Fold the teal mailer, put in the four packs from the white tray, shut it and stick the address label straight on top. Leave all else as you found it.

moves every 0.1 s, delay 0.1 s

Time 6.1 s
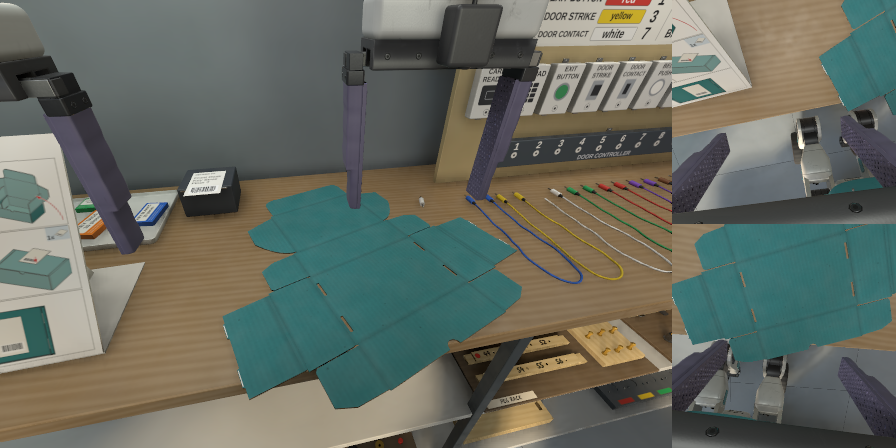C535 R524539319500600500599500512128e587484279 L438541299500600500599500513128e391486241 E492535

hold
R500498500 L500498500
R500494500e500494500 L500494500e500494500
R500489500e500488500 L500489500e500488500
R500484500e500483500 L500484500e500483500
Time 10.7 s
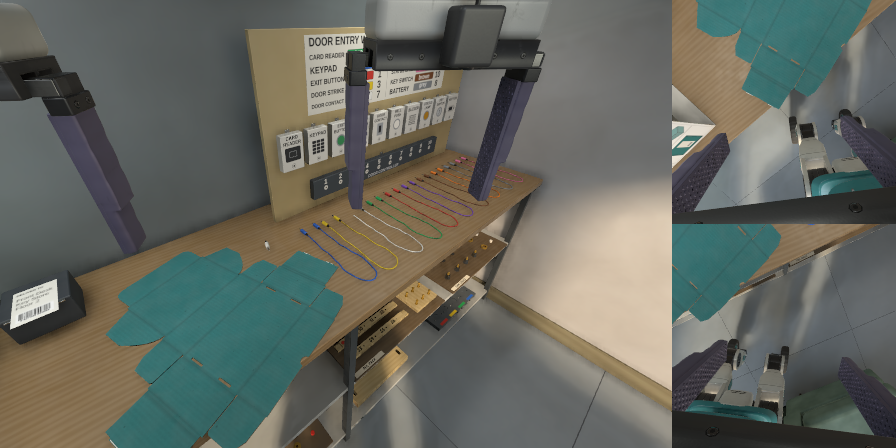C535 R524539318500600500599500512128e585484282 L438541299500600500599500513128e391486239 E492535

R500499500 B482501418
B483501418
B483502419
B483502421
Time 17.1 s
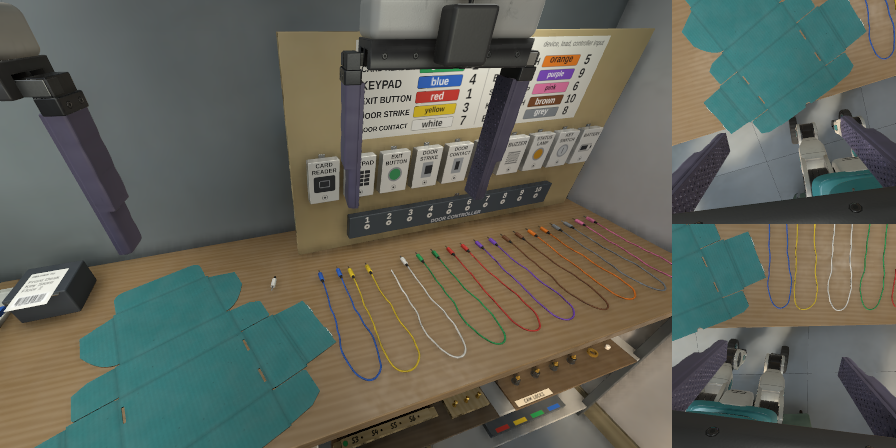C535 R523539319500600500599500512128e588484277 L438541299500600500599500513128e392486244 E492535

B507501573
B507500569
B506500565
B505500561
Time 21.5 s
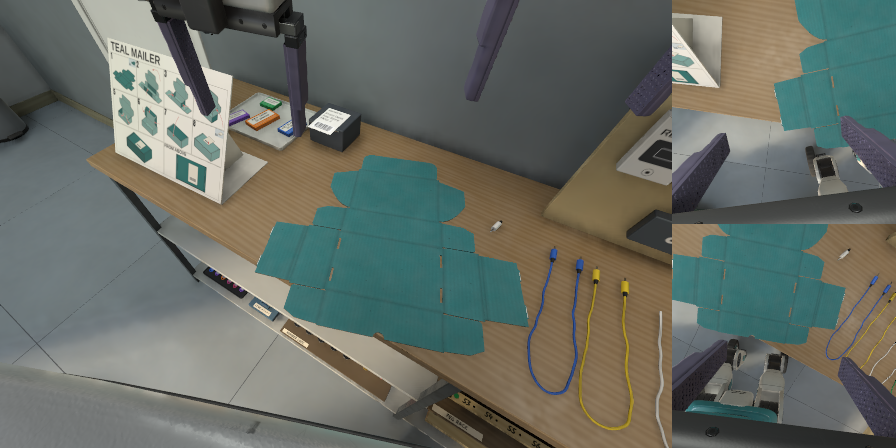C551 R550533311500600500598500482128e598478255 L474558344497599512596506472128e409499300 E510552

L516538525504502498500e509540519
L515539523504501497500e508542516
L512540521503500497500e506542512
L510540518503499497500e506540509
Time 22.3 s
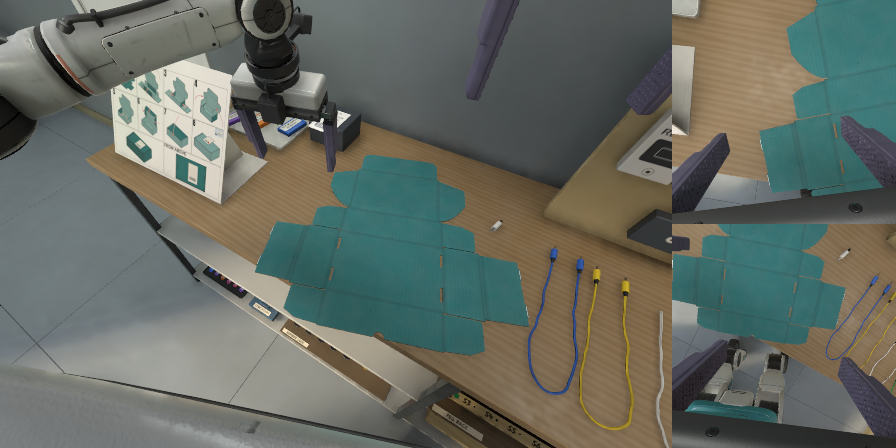C551 R550532311500600500598500482128e598478255 L484591361504598519596501474128e416533311 E510552

L500528506501498499500e502526498
L499523505501497499500e501522497
L499518503e501519497
L500512502500499499500
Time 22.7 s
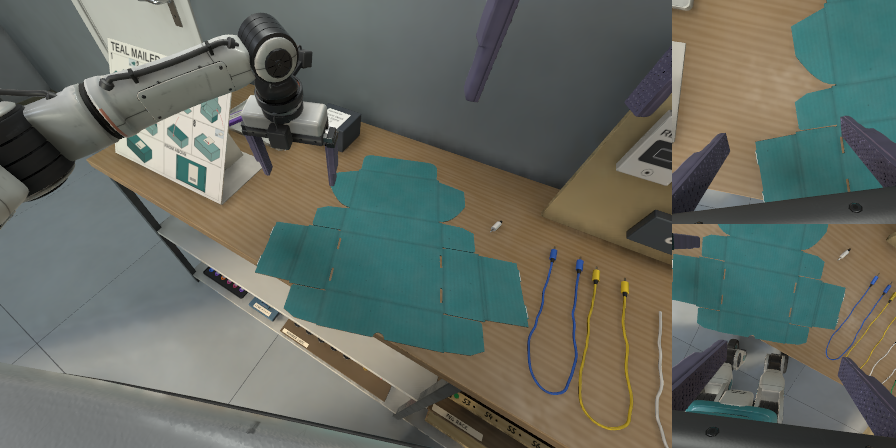C551 R550533311500600500598500482128e598478255 L484603363504598520597501477128e417546310 E510552

L500506501
L500502500
hold
hold
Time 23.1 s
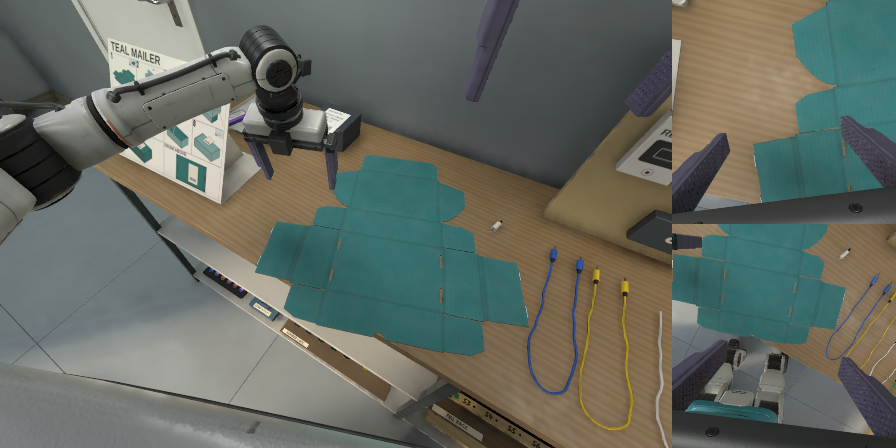C551 R550533311500600500598500482128e598478255 L484606364505598520597500478128e418549310 E510552

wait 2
R497501500500500501500
R493503501500500503500
R488505502500501506500
R484507503500501509500
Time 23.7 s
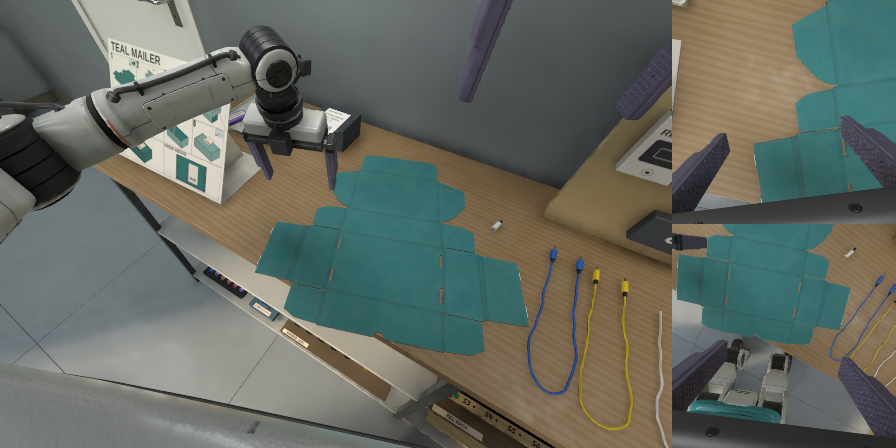C551 R548534311497600500598503482128e598479255 L484606364505598520597500478128e418549310 E510552

R480508504500501511500
R475508505500502513500
R470507504499503515500e506509505
R466506504499504517500e507510504
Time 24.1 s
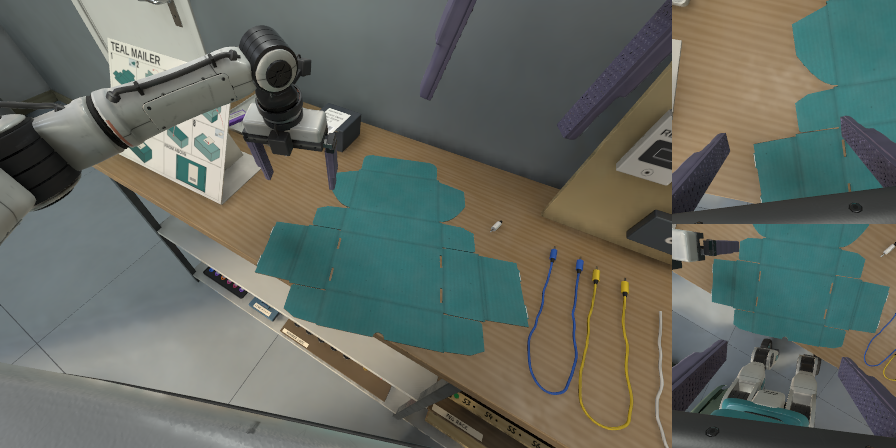C551 R538537313480598500596520479128e601482257 L484606364505598520597500478128e417549310 E510552

R463504505498505520500e509514506
R461500505498506522500e512517506
R459496506497508524500e512518506
R459492507495510526500e512520507
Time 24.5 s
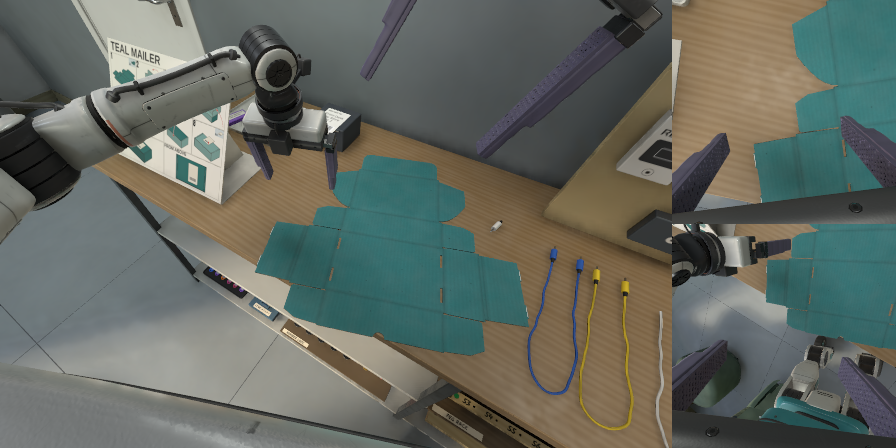C551 R522538315452587501584546471128e604488260 L484605364505598520597500478128e417549310 E510552

R461486510494512527500e513522506
R464481513493514528500e514523505
R469477516491515530500e514525504
R476473521489517531500
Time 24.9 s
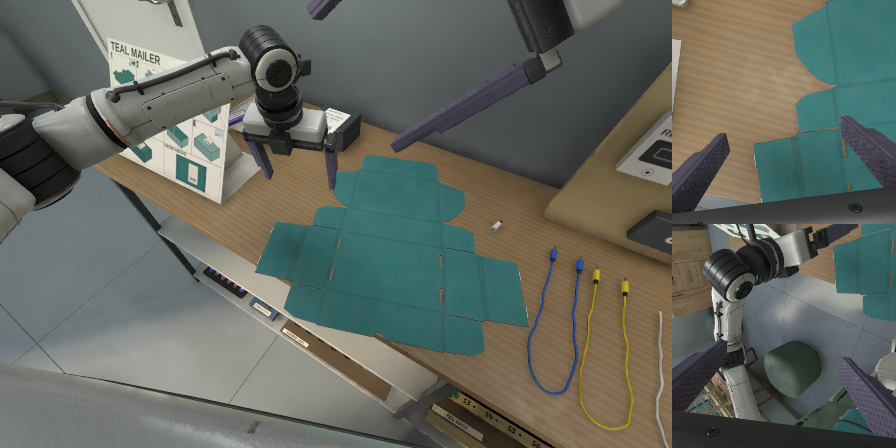C551 R505531320421561506552571452128e609497262 L484606364505598520597500478128e417549310 E510552

R484471527487520531500
R494470533486522531500
R505473537484523531500
R516478542482525530500
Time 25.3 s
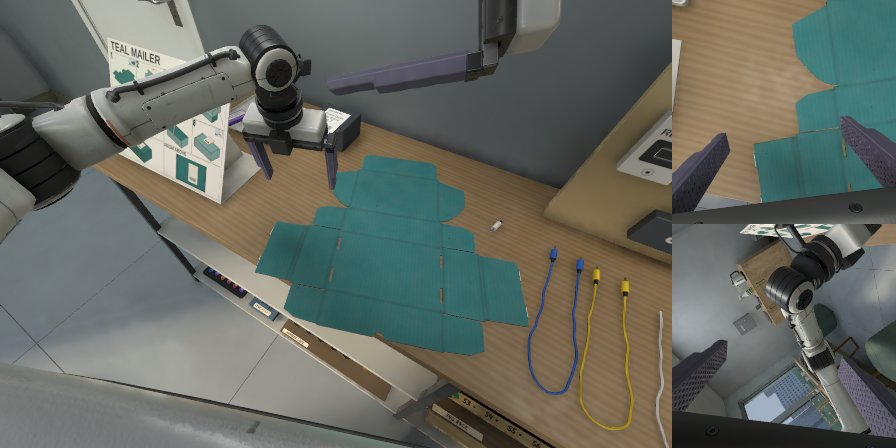C551 R500519333406523524499571429128e615508263 L484605364505598520597500478128e417549310 E510552

R528486546480526529500
R539495548478527529500
R549507548476529528500
R557520545474529528500
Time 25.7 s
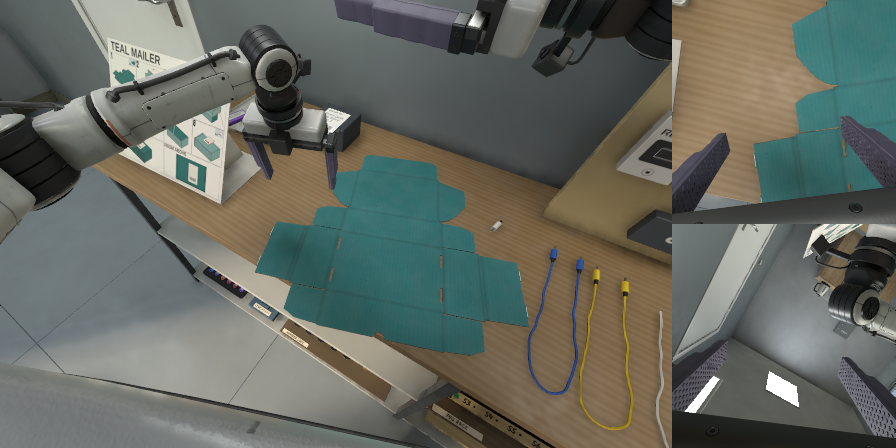C551 R514515353419497558445533424128e621520261 L484605364505598520597500478128e417549310 E510552

R561531541471529529500e509528491
R560542536466529534500
R550547529463527540500
R534544521464523543500e496517506
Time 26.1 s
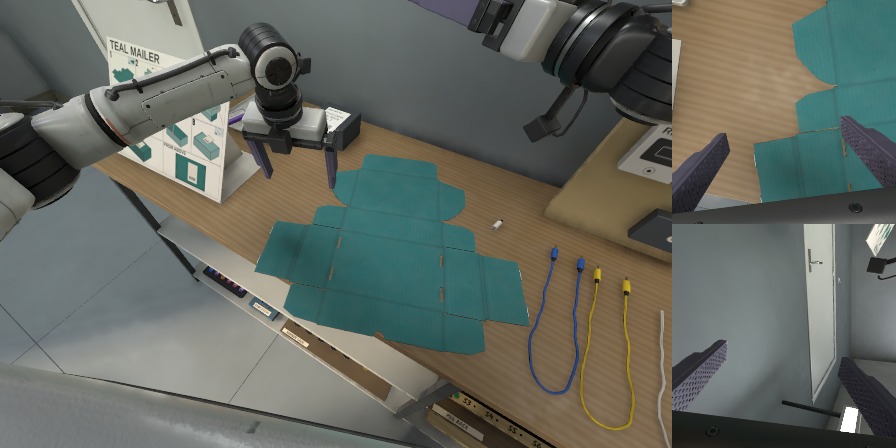C551 R539529369453501588417467456128e625531257 L484605364505598520597500478128e417548310 E510552

R521540514468520543500e493513509
R514538509471519542500e492513510
R512540506472519541500e491515510
R514541503473521539500e492512509
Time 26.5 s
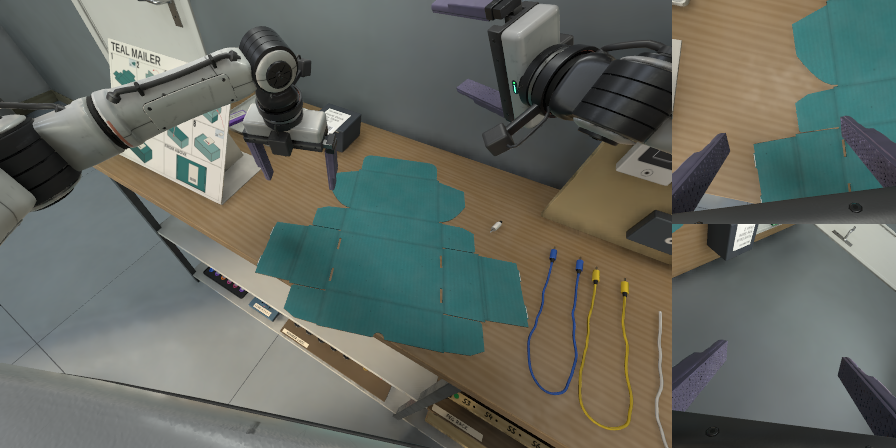C551 R549548375473522594453412507128e622539261 L484606364505598520597500478128e417548310 E510552

R517542500474523537500e493510507
R522544496475526535500e494510505
R528545493476528533500e496507503
R532545489476530530500e498506501
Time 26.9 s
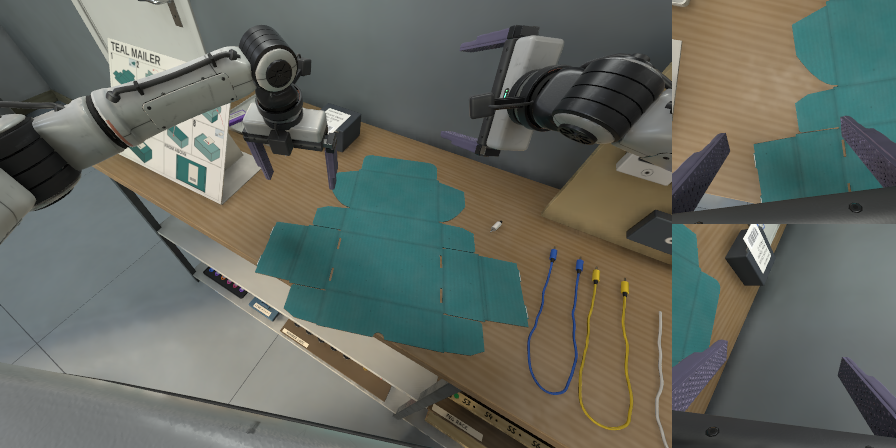C551 R557567374488547588516414548128e620545263 L484606364505598520597500478128e417549310 E510552

R534542485477531527500e499505500
R532540481478532525500e500503499
R531538478480532522500e501500499
R529533476481531520500e501500499
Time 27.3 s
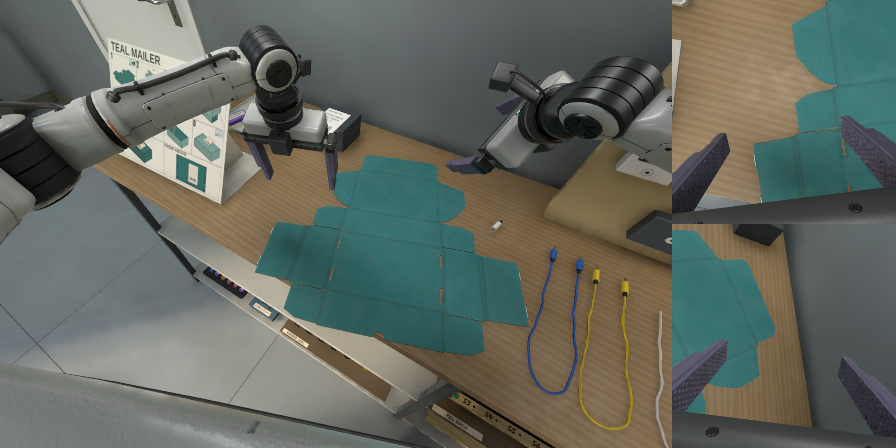C551 R571585367501571570570450550128e619547263 L484606364505598520597500478128e417549310 E510552

R525529475482529517500e501502498
R521525474484527515500e501502498
R517522474485526513500e501502498
R514518475486524511500
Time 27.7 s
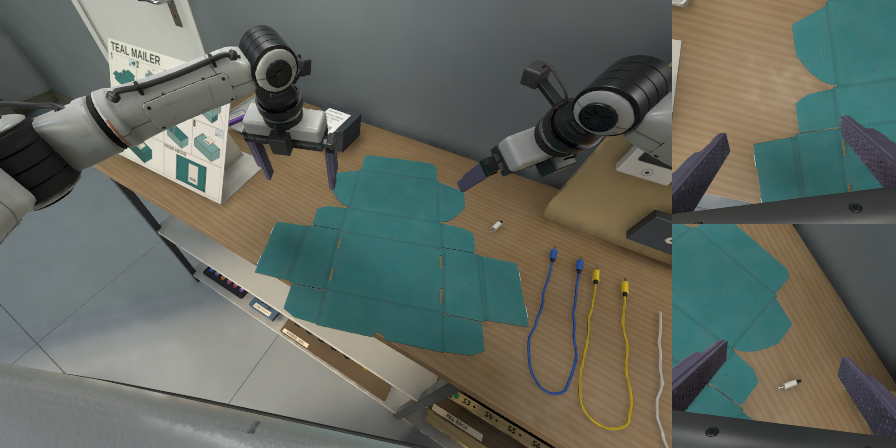C551 R582597356506587548596481522128e620547262 L484606364505598520597500478128e417549310 E510552

R510515477488521509500
R508512479489518507500e501499499
R507509482490515505500e500497501
R505507485492513504500
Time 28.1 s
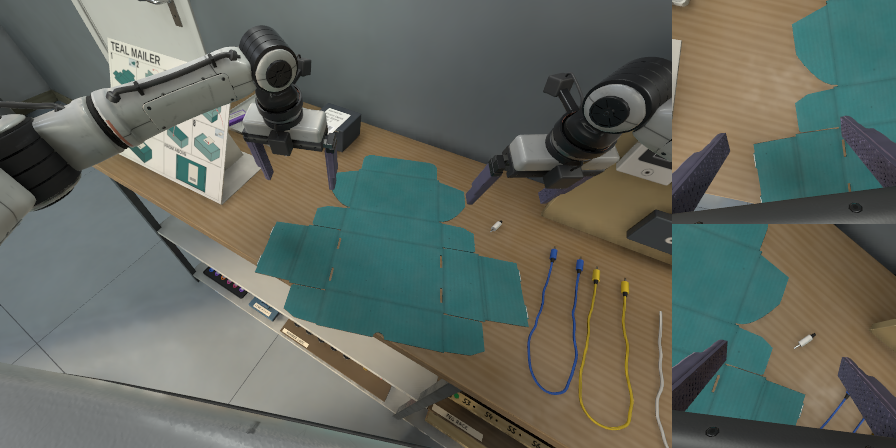C551 R586603346506595530600496494128e620548261 L484606364505598520597500478128e417549310 E510552

R503506487494511504500
R503504490495508503500
R502502494497505501500
R501501497499502500500
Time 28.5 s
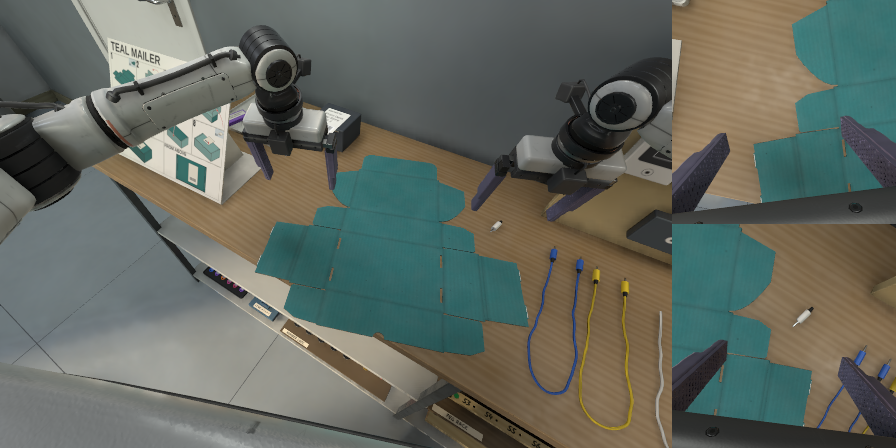C551 R587605341505598521598500479128e620548261 L484606364505598520597500478128e417549310 E510552

hold
R500500500
hold
hold
R501516501500500500460 L500516501500499500460
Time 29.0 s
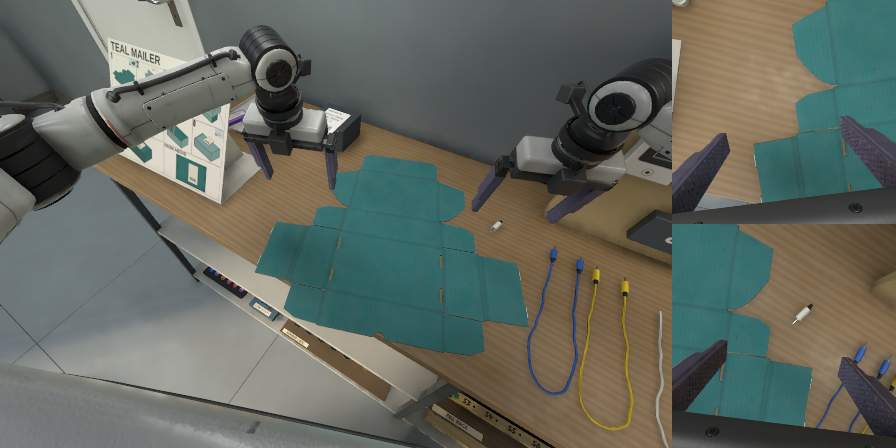C551 R587606340505598521598500478128e620548261 L484606364505598520597500478128e417549310 E510552

R501532501499500500460 L499532501500499500460
R500538501499500501460 L499538501500500500460
R500534502 L500535501501500500460
R501530501501500500460 L500531500501500500460
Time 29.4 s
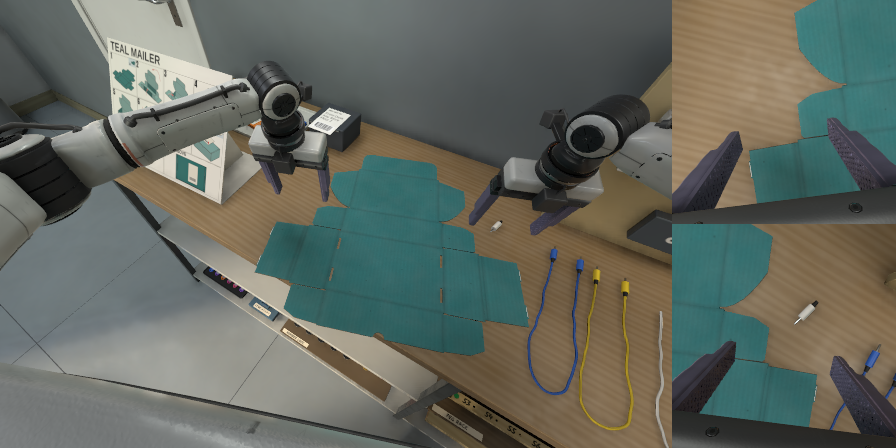C551 R588618341504598520598500478098e619553261 L483618364505598520598500478087e418553309 E510552

R500528501501500500460e498508499 L500528500500500500460
R500525500500500500460 L500524501500500500460
R500520500500500500460 L499521501500500500460
R500517500500500500470 L499518500
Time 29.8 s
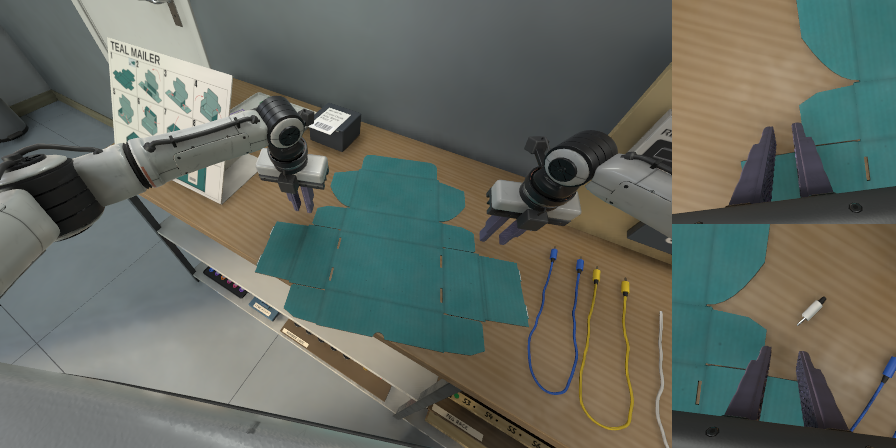C551 R588630341504598520598500478019e618557260 L483630364504598520598500478009e419559307 E510552

R500516500 L500516499
R500514500 L500513499
R500512499 L500512499
R500509499 L500510499
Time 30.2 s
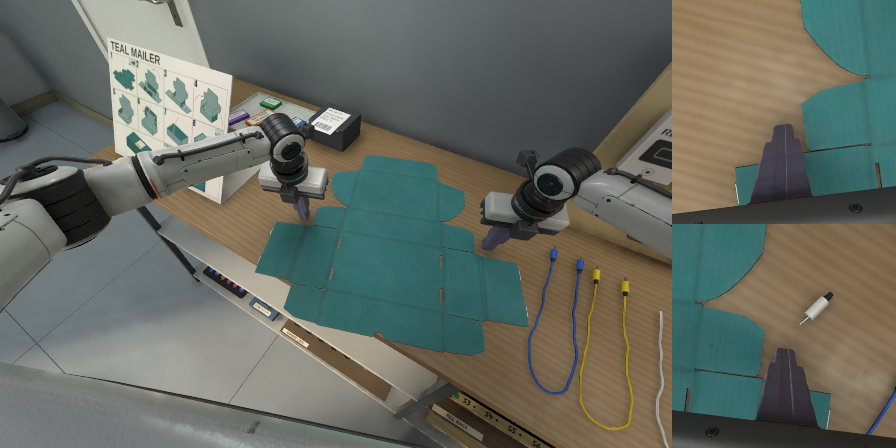C551 R588636341504598520598500478000e617560261 L483636364505598520598500478000e420562307 E510552

R500512498 L500513499
hold
hold
R498506494 L499507495
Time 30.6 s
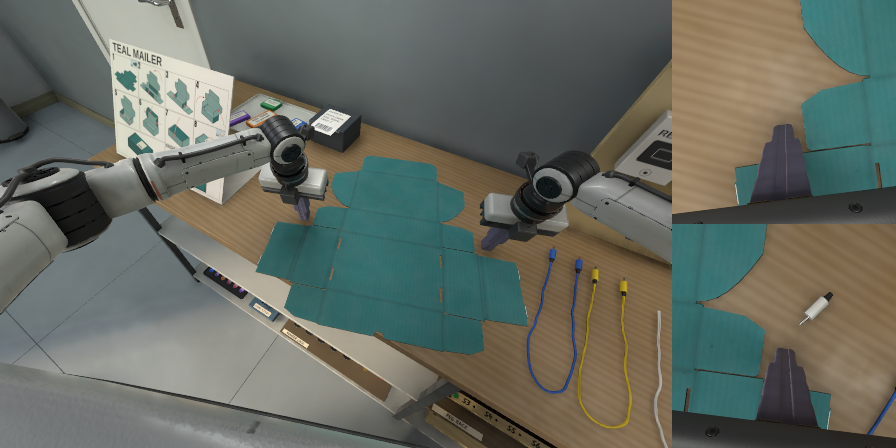C551 R588636342504598521598500478000e617560261 L483636365505598521598500478000e420563307 E510552

R497501489 L498502491
R496500485 L496500486e490497498
R496500484 L496500484
R498500490 L498500490
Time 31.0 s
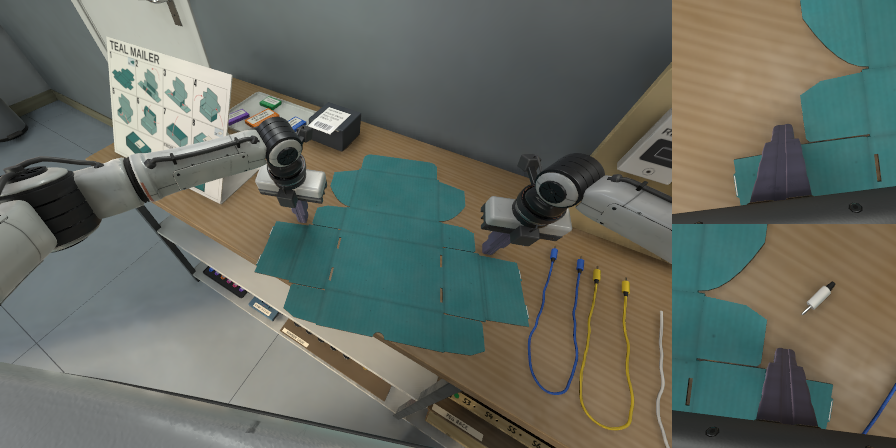C551 R587636337504598520598500478000e619560258 L482635361505598521598500478000e417562306 E510552

R499500496 L499501496
hold
hold
L500500499
hold
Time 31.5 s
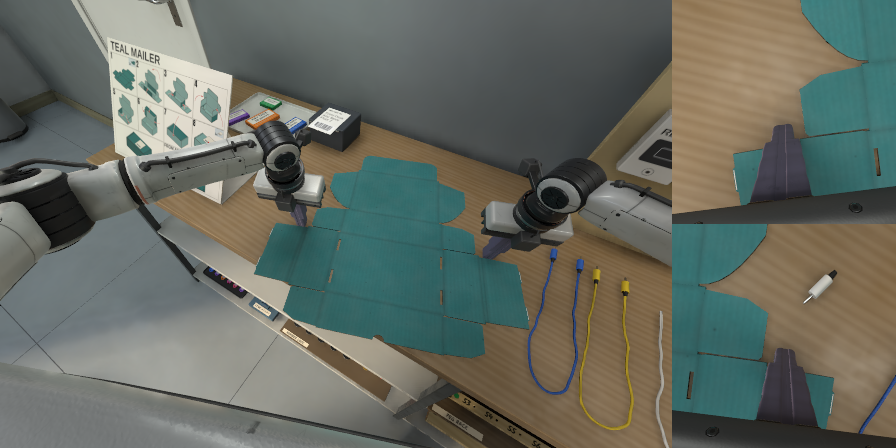C551 R586636335504598520598500478000e620560257 L482636359505598520598500478000e416562305 E510552

R500499501 L500500500
R499495505497500500500 L503496505497500501500
R495490508495501501540 L507492508495500501540
R485485504497501501540 L511490507496500499540
R474481496500500500540 L513492502497500497540
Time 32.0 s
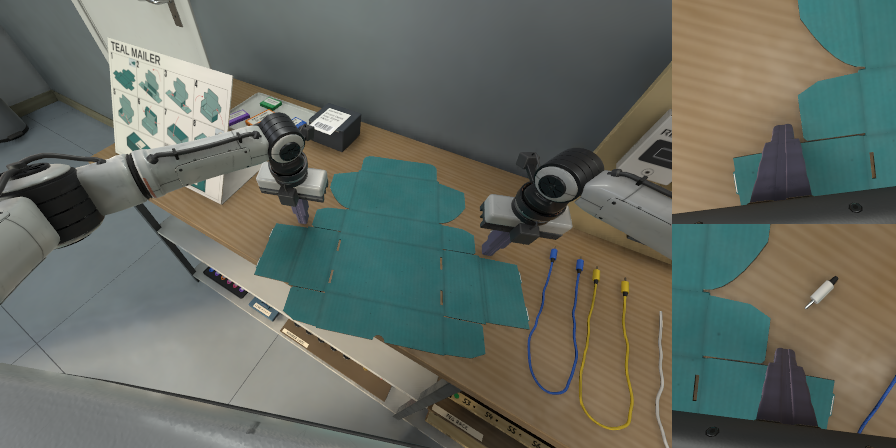C551 R585634337504599516597500477000e617559260 L483634361504599516598500479000e419561307 E510552

R465481489501500500540e496495507 L514494499498500496538
R459484487500500500540e493496510 L513496498498500496500
R456493487497500500540 L511500498496501498500
R454500488494500501540 L509502499495501500500
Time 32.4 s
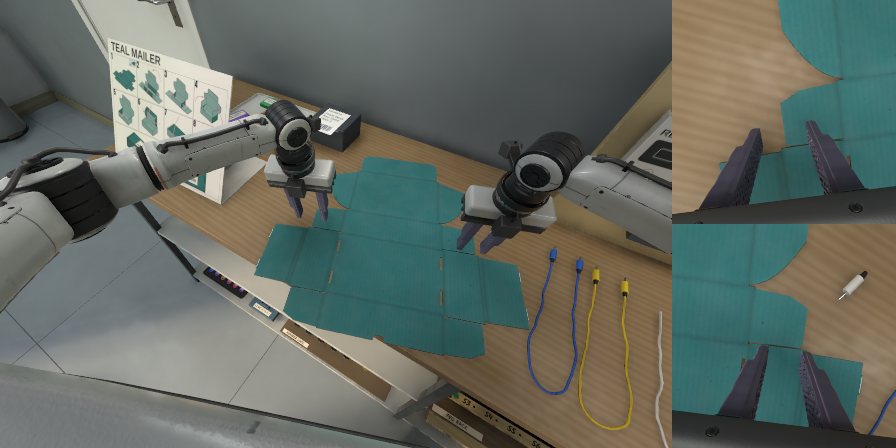C551 R571626334503599516597500477044e615558264 L489631361509599512598494479051e423560308 E510552

R454505489492500502540 L507503500494500501500
R456507489492500502532 L505504499494500501500
R463508490492500502500 L503505498494500501500
R473510493493500502500 L502505499495500502500
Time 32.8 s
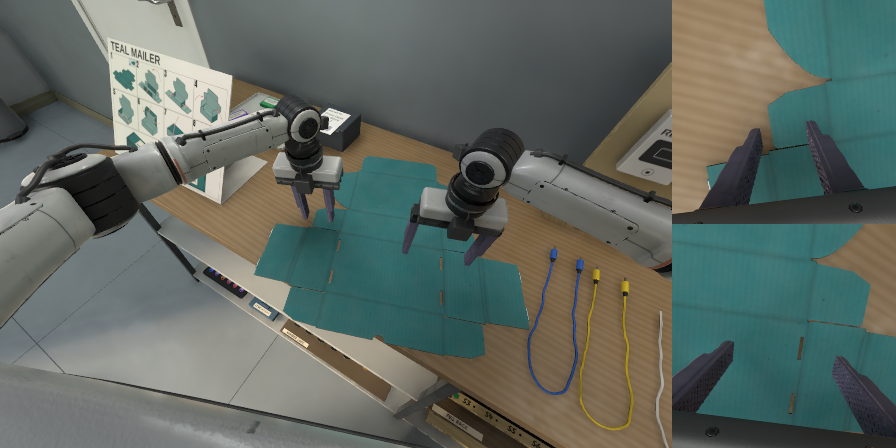C551 R551627329502600506597500477116e604561272 L492633360508600504597493478051e429560309 E510552

R485517496 L502505500497501501500
R493524498 L501504499
R497524499 L500504499
R498521500e497505499 L500504500
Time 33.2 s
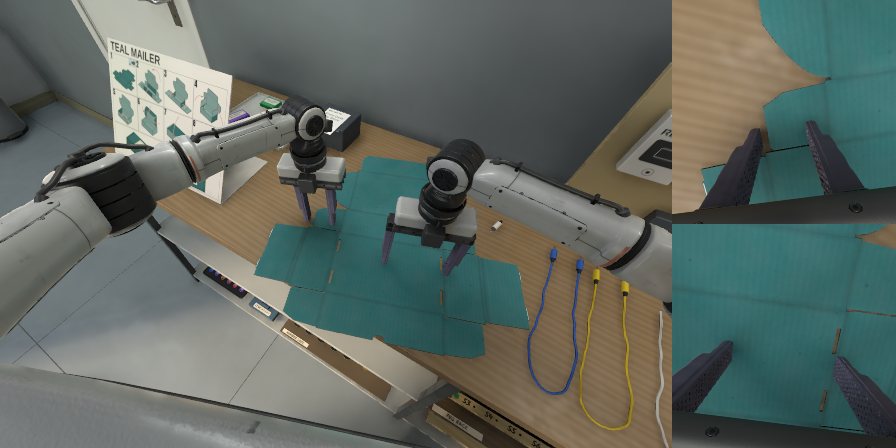C551 R543634327500600500597500477116e598565275 L493635360507600498597493478051e434560310 E510552

R499516500 L501505501
L501506502
L503504501
L505502500
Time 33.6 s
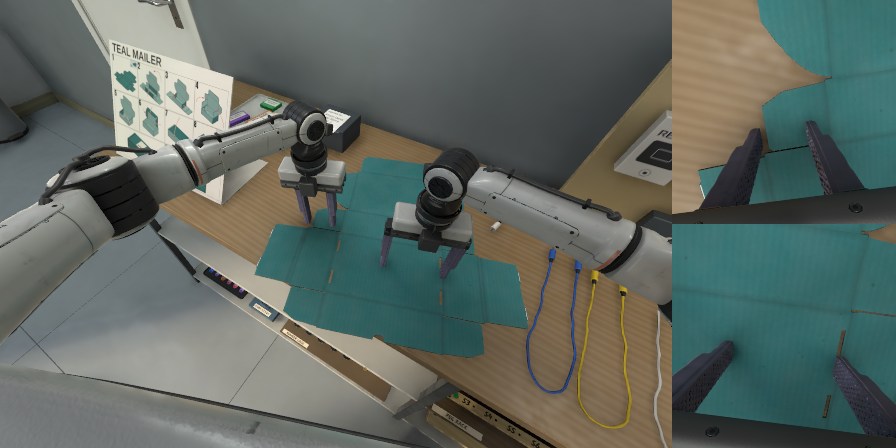C551 R543636328500600500597500477115e597565276 L493636360507600499597493478051e434561310 E510552

L508502500
L509501500
L507498500
L507494500
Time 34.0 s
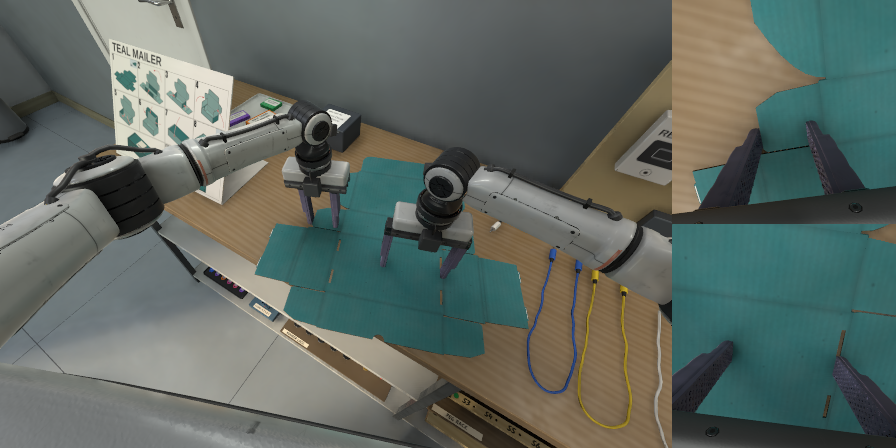C551 R543636328500600500597500477115e598565276 L495636360506600499597494478051e436561311 E510552

L508489500
L509485499
L512481499
L516480498
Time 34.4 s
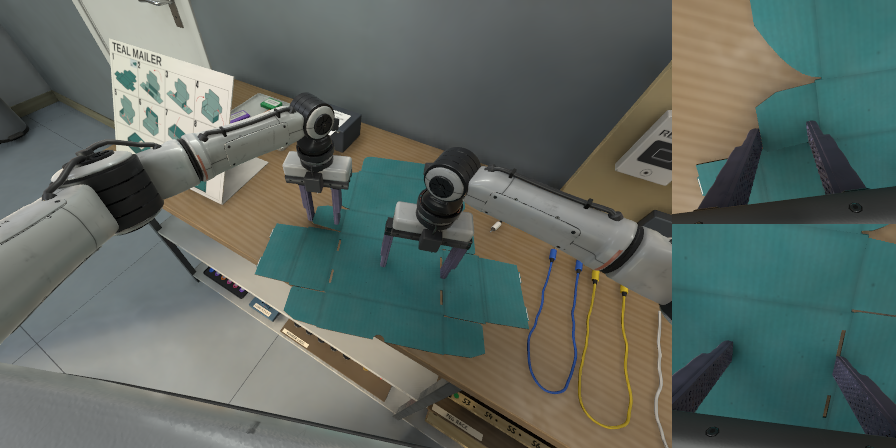C551 R543636328500600500597500477115e598565276 L496632360505600499597495478052e436560311 E510552

L521481497
L525482496
L529487495
L530494495e516495501
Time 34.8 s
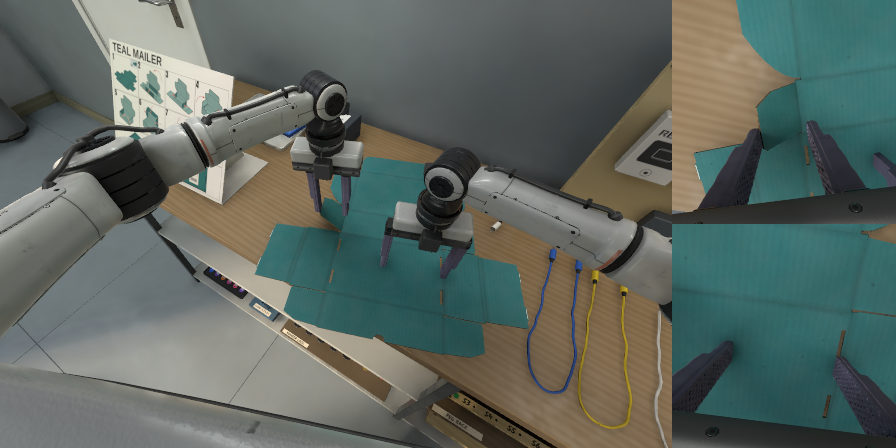C551 R543636328500600500597500477115e598565276 L501622359505600499598495479052e440556313 E510552

L531501495499500494500e512498501
L530506495498500490500e505505499
L527512495497500487500e499513497
L523516496496500486500
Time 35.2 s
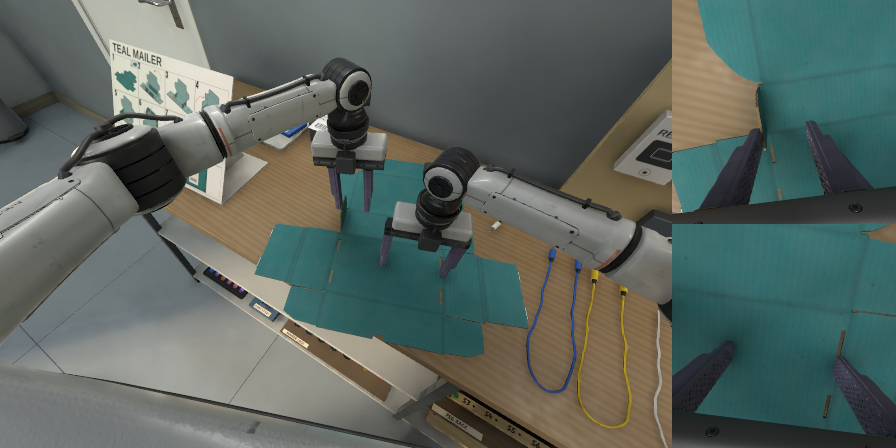C551 R543636328500600501597500477115e597565277 L514618356511599499597489479050e446554314 E510552

L518520497496500486500
L513523498496500486500
L514518499497500486500
L511517500498500488500
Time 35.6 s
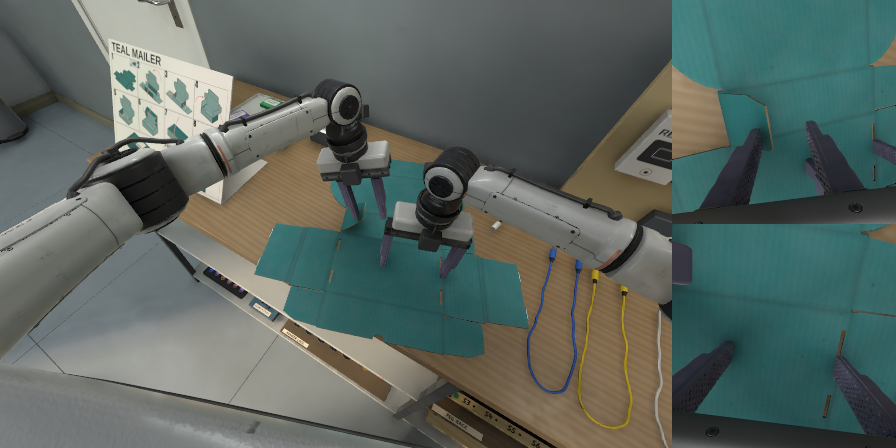C551 R543636328500600500597500477115e598565276 L522624353531595493593469480051e444561311 E510552

L507516501499500493500
L503514501
L502510501
L500504501
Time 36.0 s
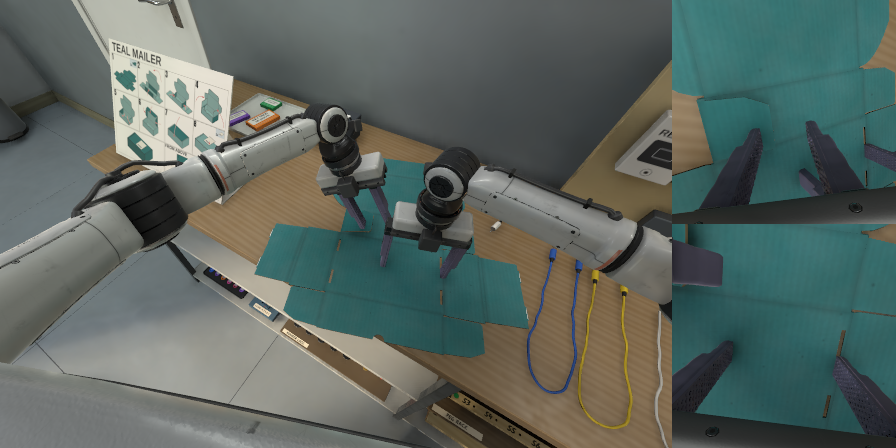C551 R543636328500600500597500477115e598565276 L526630353541591491589458480050e442566309 E510552

L498489502500500505500
L495474503501500509500
L493470504502500509500
L488474504501500508500
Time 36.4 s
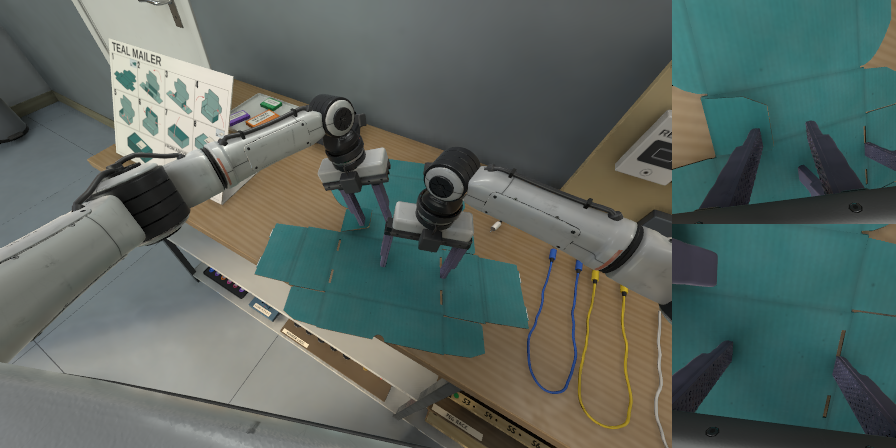C551 R543636328500600500597500477115e598565276 L525625353535593493591464480051e443562310 E510552

L483478505501500507500
L480482506501500506500
L486491505500500504500
hold
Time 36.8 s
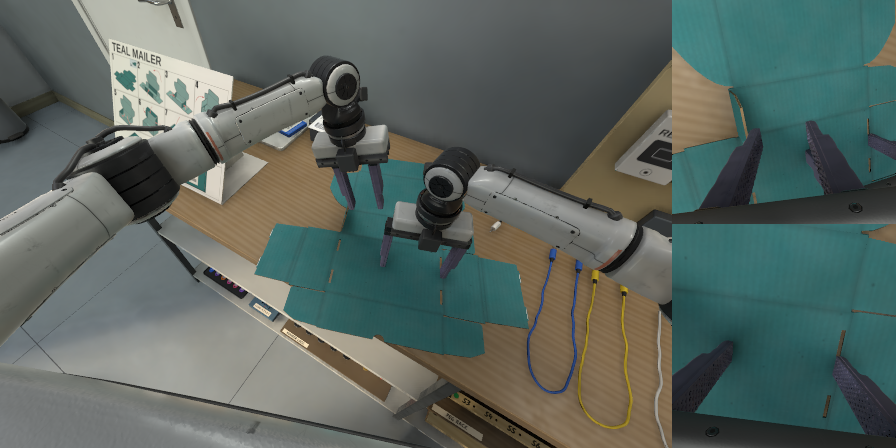C551 R543636328500600500597500477115e598565276 L518614354525597496595475479051e442556313 E510552

hold
hold
hold
hold
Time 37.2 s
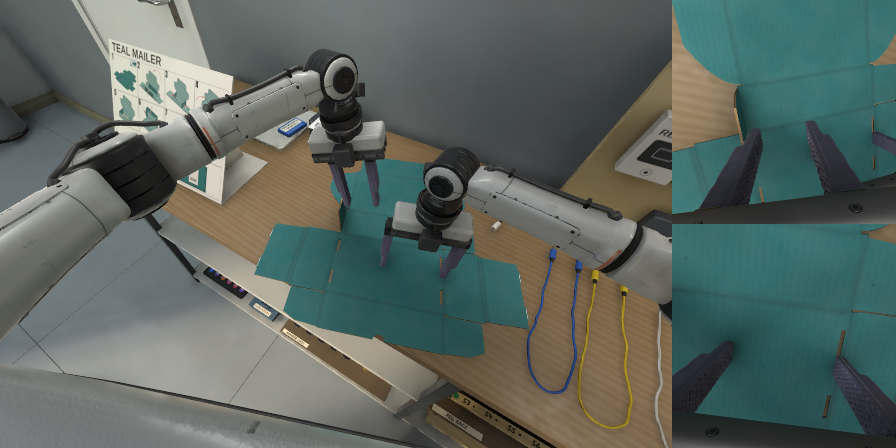C551 R543636328500600500597500477115e598565276 L516613355523597495595476479051e441555313 E510552

L501502503
L501503504
hold
hold
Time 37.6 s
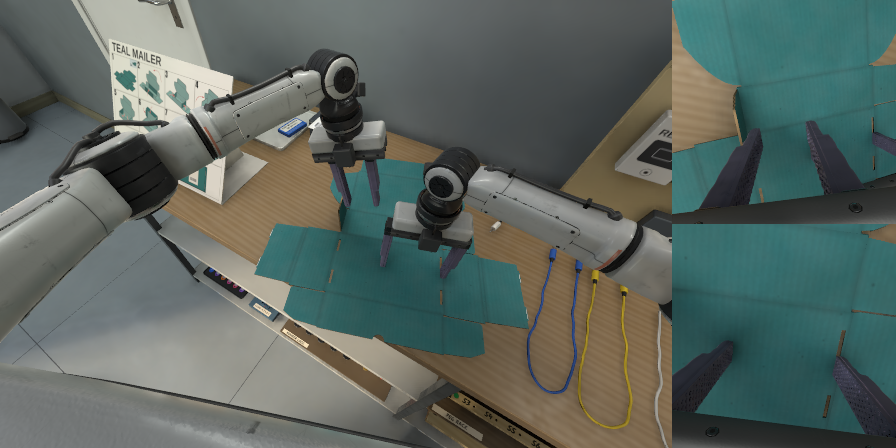C551 R543636328500600500597500477115e598565276 L517613355523597495595476479051e442555313 E510552

L488500490500500501460e482500500
L476498479500500501460
L471498474500500501460
L473499473499500502460
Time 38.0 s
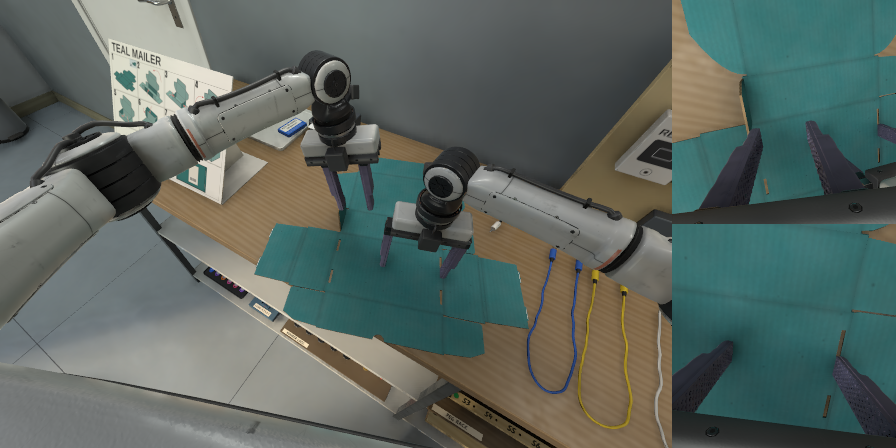C551 R543636328500600500597500477115e597565276 L512613350523597496595477479047e434556312 E510552

L476501472499500502475
L477501470
L479502466499500501500
L483503462500500501500
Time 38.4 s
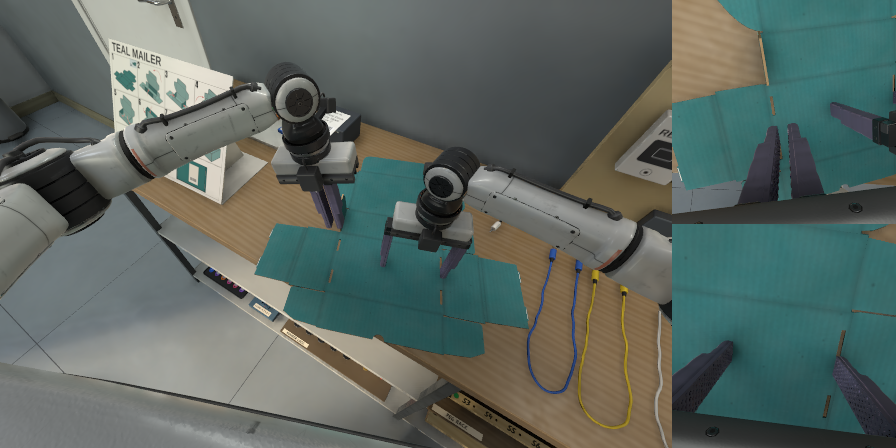C551 R543636328500600500597500477115e598565276 L501612338521598497595479479002e420558309 E510552

L488505457e476505488
L493507452500500500500e480505489
L497508450e486507490
L500509451500500500500e492509492
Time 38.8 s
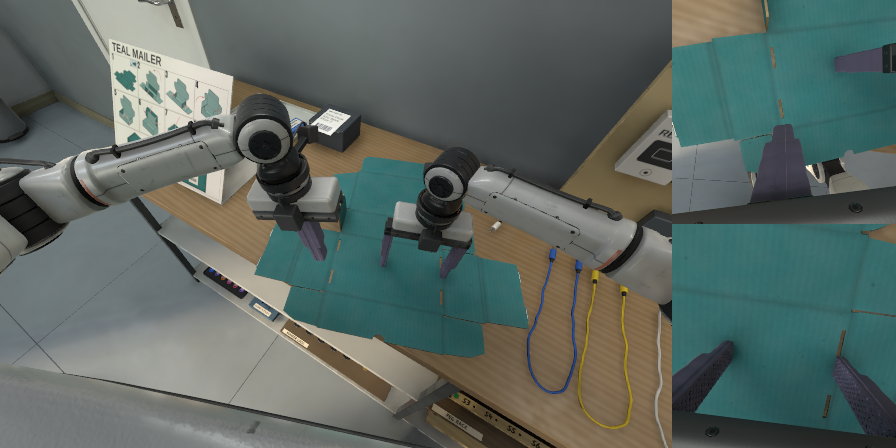C551 R543636328500600500597500477115e598565276 L495613319521598498596480479000e409561304 E510552

L503510456
L505513461500500499500
L509518467503499496500
L512524473507498493500
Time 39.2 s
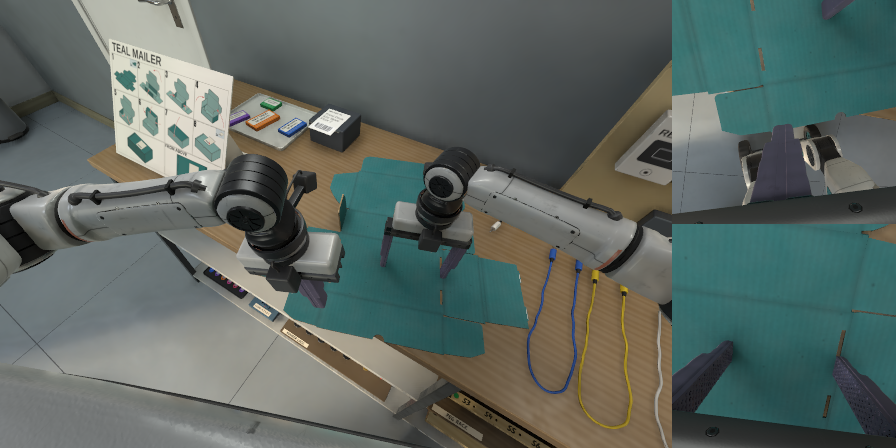C551 R543636328500600500597500477115e598565276 L495617299521598500595479479000e407565300 E510552

L512531479508497491500
L511536487509497491500
L508541499512496493500
L505541509514495495500
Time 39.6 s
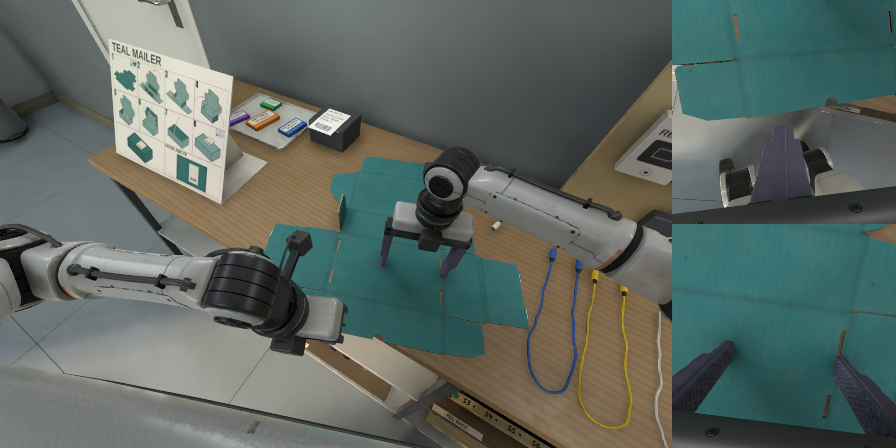C551 R543636328500600500597500477115e598565276 L500630289532594513593471479000e405576292 E510552

L502526512510497497500e498510488
L501509511e500500499
L501499511
L502496508
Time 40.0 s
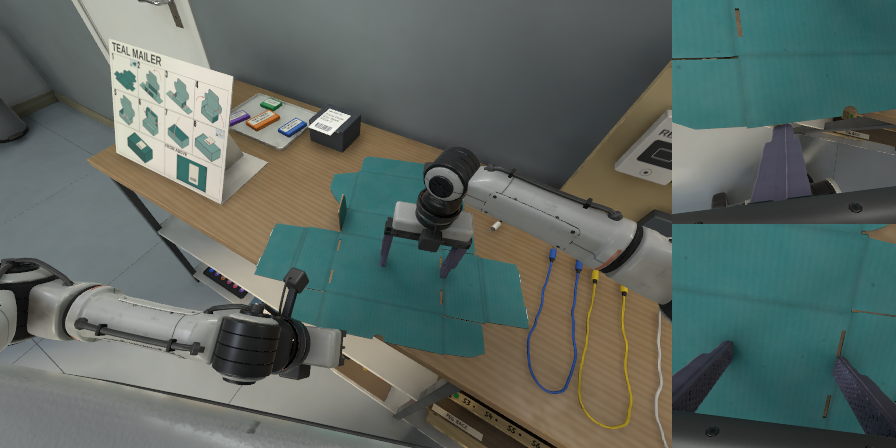C551 R543636328500600500597500477115e598565276 L502641292536589527593469479000e404581287 E510552

L502491507
L502485509
L503481512
R499517499499499500500 L504479514
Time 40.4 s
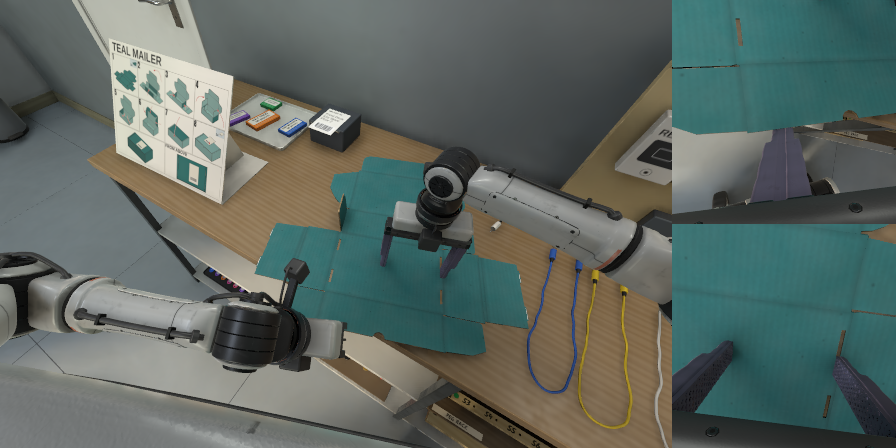C551 R543636328500600500597500477115e598565276 L502637293536590526593469479000e404580288 E510552

L505478518
L506480521
L507483524
L507488525501500500500
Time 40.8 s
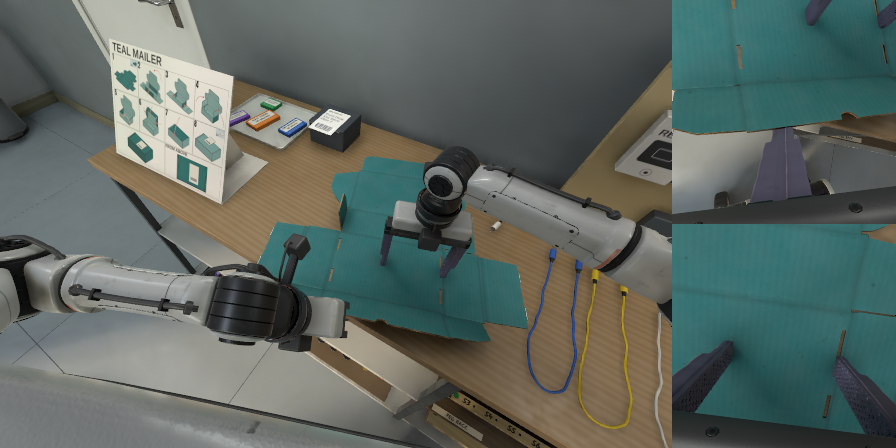C551 R543636328500600500597500476115e597565276 L503628298536590526593469479000e405576292 E510552

L505491521497501501500
L503493517492502502500
L502494515490503502500e504485512
L502495516489503503500
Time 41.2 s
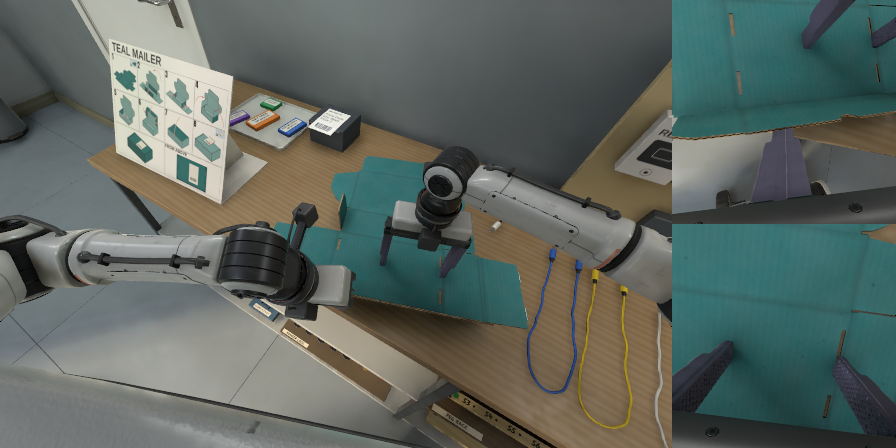C551 R543636328500600500597500476115e597565276 L505624304535591520593469479000e407572296 E510552

L503497522489503503500
L505499527489503502500
L506503531490503502500
L506508530491503502500
